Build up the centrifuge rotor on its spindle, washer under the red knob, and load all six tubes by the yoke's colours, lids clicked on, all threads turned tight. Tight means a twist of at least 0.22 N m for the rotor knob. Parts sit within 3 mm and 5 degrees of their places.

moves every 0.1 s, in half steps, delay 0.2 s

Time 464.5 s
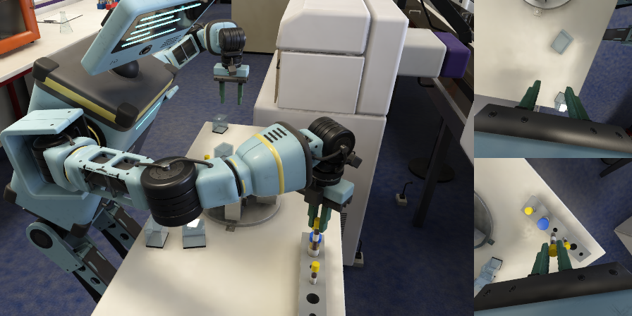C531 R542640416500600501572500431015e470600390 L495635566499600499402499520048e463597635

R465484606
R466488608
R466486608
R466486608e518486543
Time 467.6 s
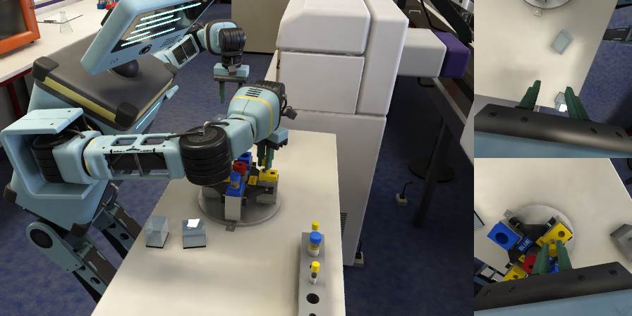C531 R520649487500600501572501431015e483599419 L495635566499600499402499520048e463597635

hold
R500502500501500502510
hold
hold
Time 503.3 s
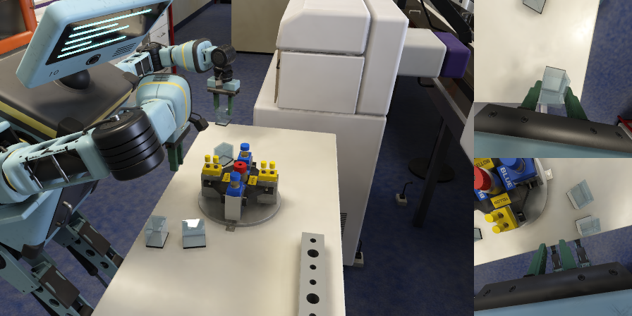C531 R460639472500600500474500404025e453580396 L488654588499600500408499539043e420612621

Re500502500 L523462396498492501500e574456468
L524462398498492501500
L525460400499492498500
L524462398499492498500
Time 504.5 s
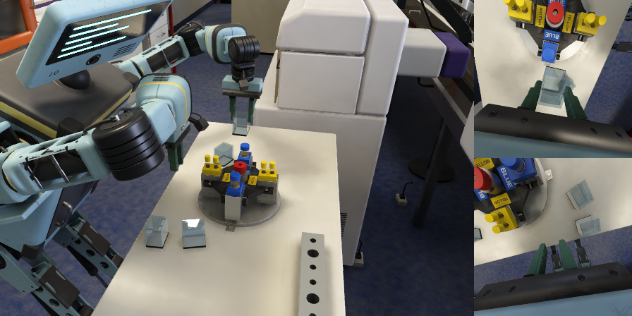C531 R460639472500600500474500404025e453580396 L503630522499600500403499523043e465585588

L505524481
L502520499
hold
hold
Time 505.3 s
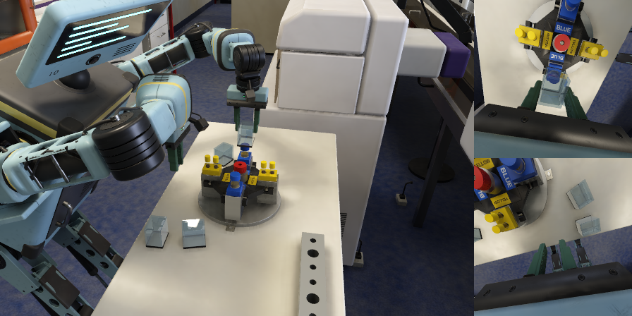C531 R460639472500600500474500404025e453580396 L506633510499600500402499520043e471584579

L497514502499500498500
L493530504
L495544503499500498500
L498546501
L500540500
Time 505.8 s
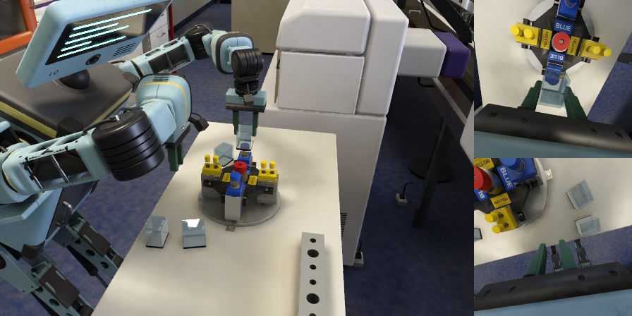C531 R460639472500600500474500404025e453580396 L505637510500600499402500520043e470585580

L500528500
L500522500e502502496
L499520498
L499516498
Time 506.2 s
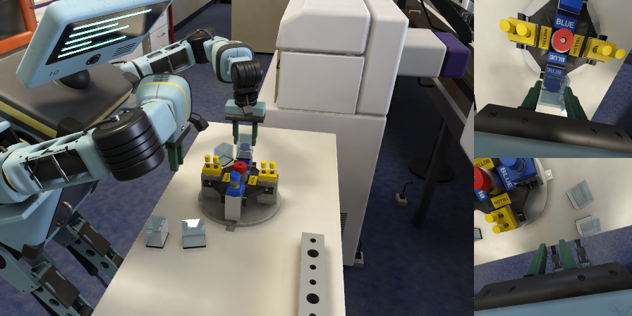C531 R460639472500600500474500404025e453580396 L505644510500600499402500520043e471589581

L500514500
hold
hold
hold
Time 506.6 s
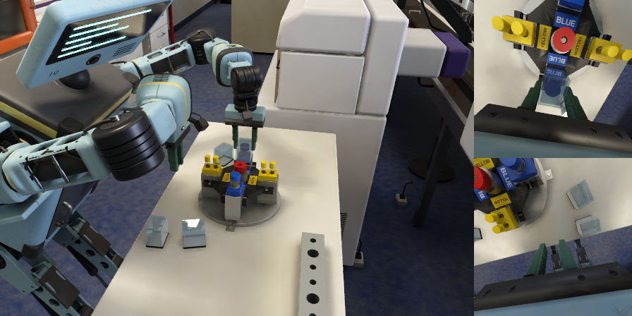C531 R460639472500600500474500404025e453580396 L505648510500600499402500520043e471590581

L500510500
L500516500
L501522502
L501526502
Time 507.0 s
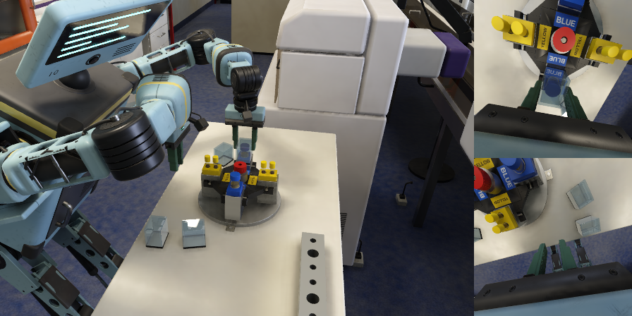C531 R460639472500600500474500404025e453580396 L505648510500600499402501520043e471590581

L501528502
L501530502
hold
hold
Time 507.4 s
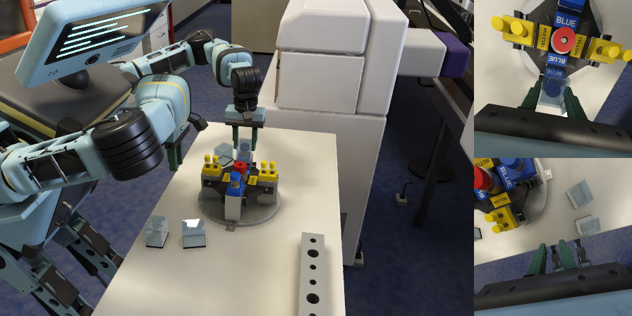C531 R459639472500600500474500404025e453580396 L505648510500600499402500520043e472590581

hold
L501518502
L501506502
L500496500
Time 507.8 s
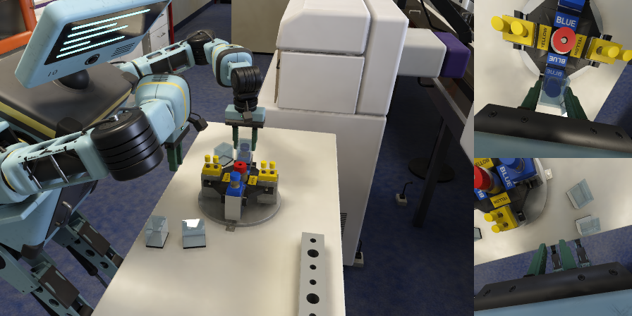C531 R459639472500600500474500404025e453580396 L505648510500600499402500520043e472590581

L501488497
L500486496
hold
hold
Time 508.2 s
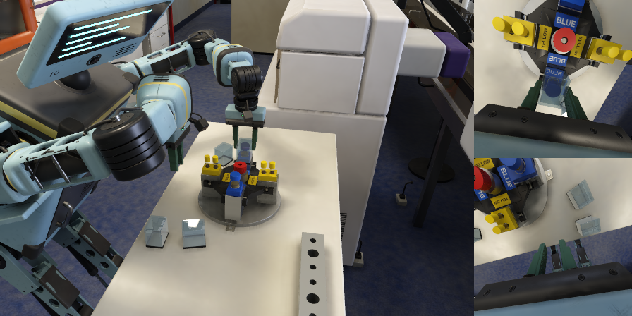C531 R460639472500600500474500404025e453580396 L505647510500600499402500520043e472590581

hold
hold
L502502499
L502508499
L502510499
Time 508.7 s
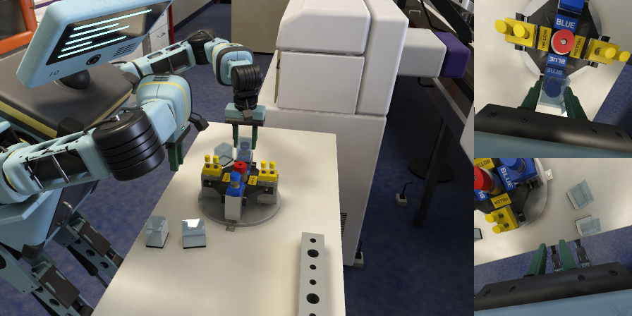C531 R460639472500600500474500404025e453580396 L505647510500600499402500520043e472590581

L501510497
hold
L499502498
hold
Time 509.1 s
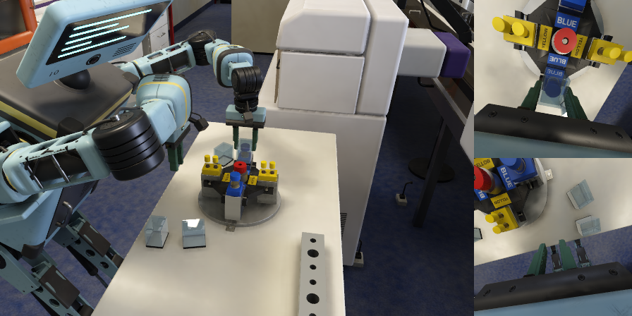C531 R460639472500600500474500404025e453580396 L505648510500600500402500520043e472590580

hold
L499502498500500500512
hold
hold
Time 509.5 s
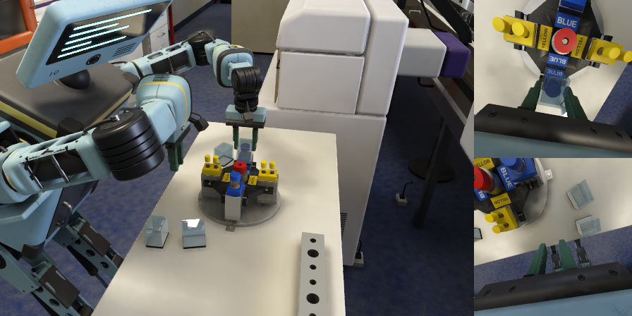C531 R460639472500600500474500404025e453580396 L505648510500600500402500520043e472590580

hold
hold
hold
hold
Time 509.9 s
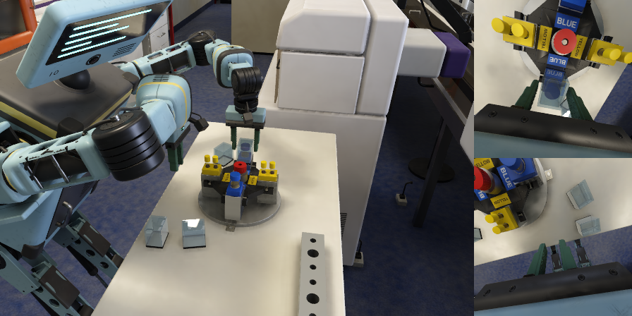C531 R460639472500600500474500404025e453580396 L505648510500600500402500520055e472591580

R498498480 L500482500e496486500
R496498458 L499460498e493476500
R494496430 L495434491e493468495
R492494407 L485426483500500500500
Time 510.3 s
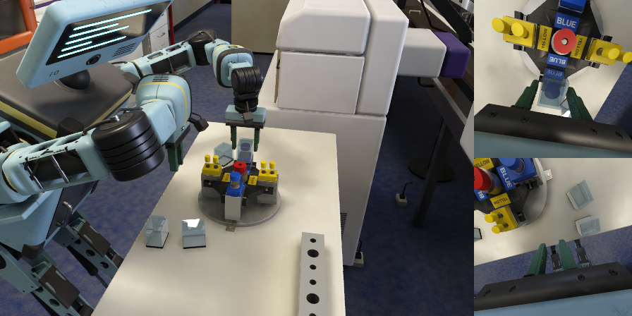C531 R460639471500600500474500404025e452580395 L505647510500600499402500520055e472590580

R492494396 L463454461
R490496392 L442496437500498500500
R490494392e437512405 L433520426e518488455
R492494391e429512407 L432528424e518488448
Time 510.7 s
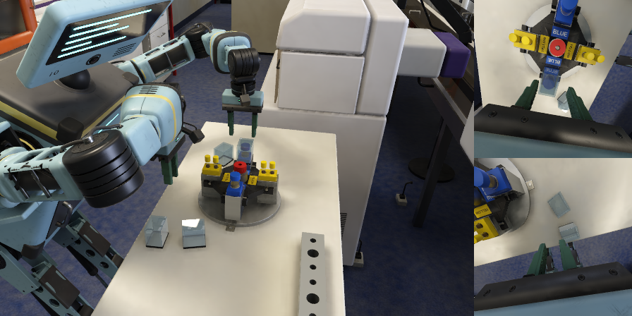C531 R458638456500600500474500404025e445582377 L503635507501600499402501520055e471583578

R492494391 L431528425500498500500e520490442
R490494392 L431530425e519492438
R490494392 L431530425498498501500e517490430
R492494391 L431530425e517496425
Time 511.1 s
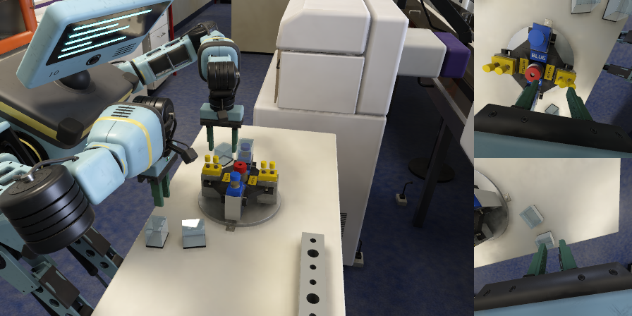C531 R456637429500600501474501404025e430586357 L487640490501600500402501518055e475581567

R493494393500502500500 L432528427500498500500e515498422
R491494394 L433528425500498500500e510496413
R493494400 L432528424
R492494412 L431530425498498501500
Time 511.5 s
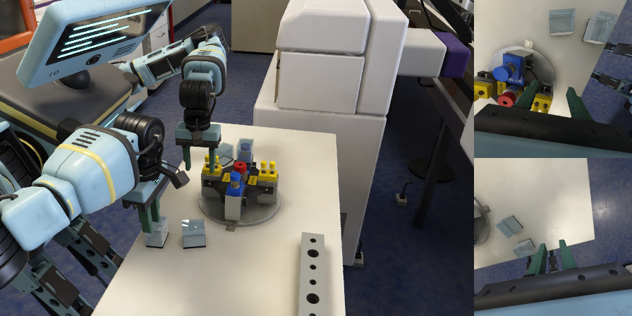C531 R454636406500600501473501404025e412592342 L472646474501600500401501517055e479580551

R495496436 L432530427
R497498460 L434528427500498500500e487502403
R501500481 L440530433500498500500
L449532444
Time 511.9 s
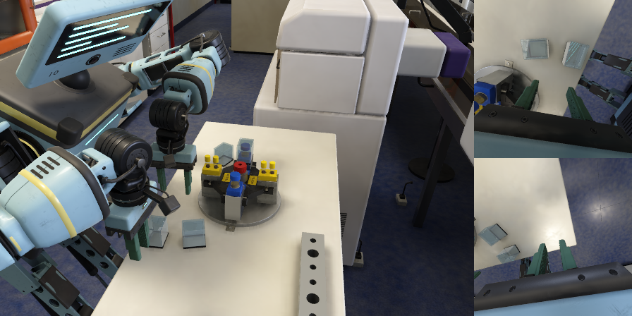C531 R452635389500600501473501404025e397597336 L459652460500600500401501515055e479580530

L468532465
L487528486
L499516498
L500506500
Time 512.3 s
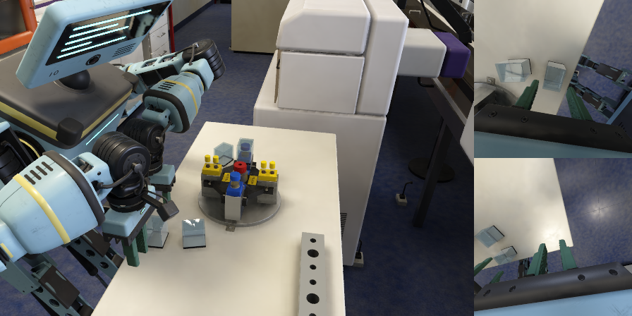C531 R452635385500600501473501404025e395598336 L446659446501600500401501515055e476583514

hold
hold
hold
L500514500501498502500
L500528500
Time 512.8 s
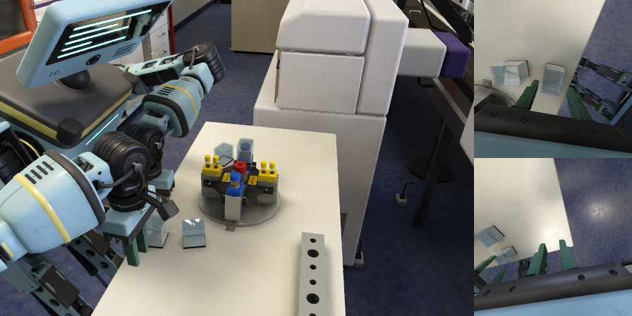C531 R452635385500600501473501404025e396598336 L446661446501600500401501515055e476584514

L502538499
L502540499e500514488
L500536500
L500526500500500500500
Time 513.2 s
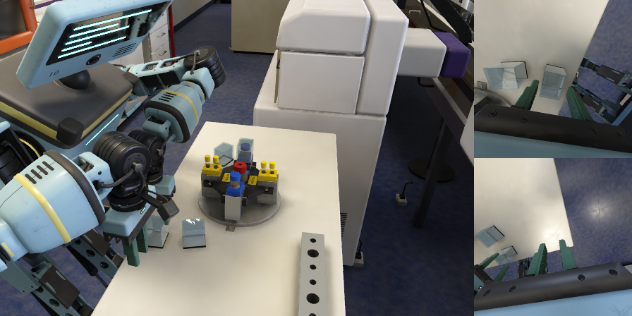C531 R452635385500600501473501404025e396598336 L446666445500600500401500514055e477587512

L500514500
hold
hold
L500500500500500500478
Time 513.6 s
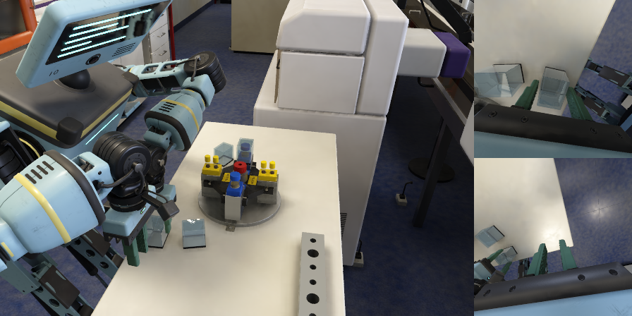C531 R452635385500600501473501404025e396597336 L446672445500600500401500514055e477589511

hold
hold
hold
hold
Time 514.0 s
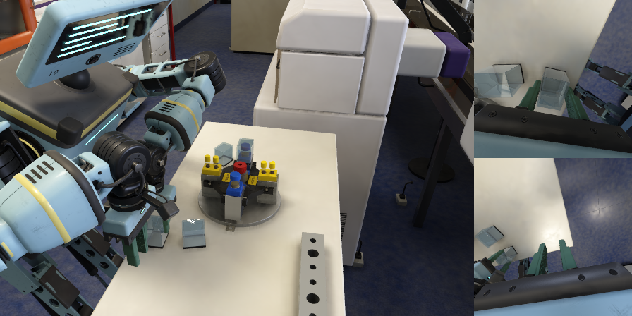C531 R452635385500600501473501404025e396597336 L446672445500600500401500514043e477589511

hold
L501482502
L504460502
L513438506
L523422512
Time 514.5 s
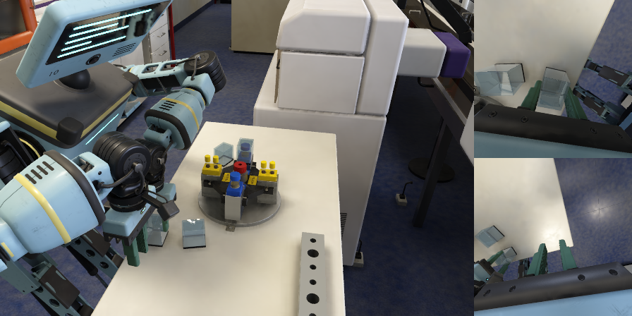C531 R452635385500600501473501404025e396597336 L446670446500600500401500514043e477589511

L542416520500502500500e499460547
L555420526e502466555
L567430531500502500500e505478560
L574440535500504500500e505484560
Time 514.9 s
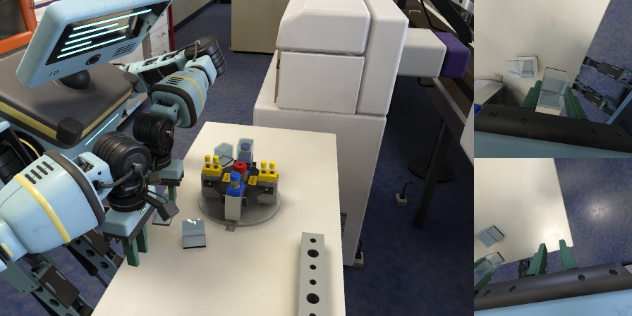C531 R452635385500600501473501404025e396597336 L451655448500600500401500514043e477581519

L578446538e503488556
L581448539500502500500e501490553
L582450540500502500500
L582448540500504500500
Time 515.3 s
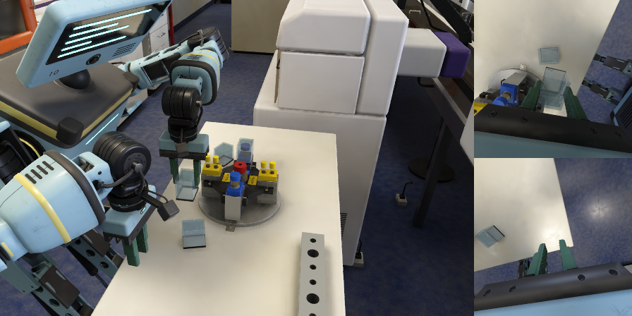C531 R452635385500600501473501404025e396597336 L469640456499600500401500516043e478578532

L581450539
L580458537501502497500
L573482534501502497500e500502523
L558510528e503508517
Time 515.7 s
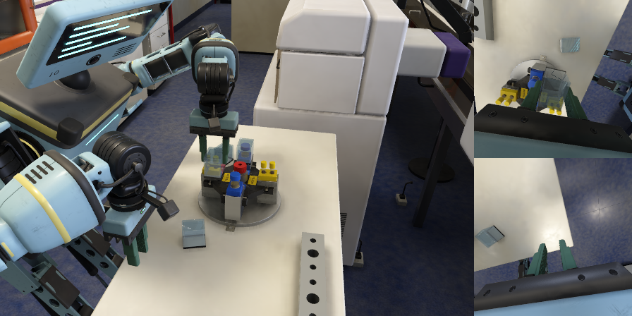C531 R452635385500600501473501404025e396598336 L486630464499600499402499519043e478577541

L535526517500502500500
L512526505
L500518500
hold
